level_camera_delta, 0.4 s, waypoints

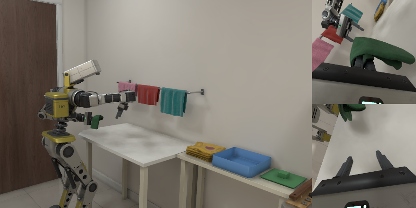R -296 480 2270, -37 93 5, 16 1 99, 70. L -464 515 2294, 99 0 -16, -4 96 -26, 7. Base. Camera 649, 1 16 99, 100 -4 0

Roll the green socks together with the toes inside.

L500500500499500500497 B500500500
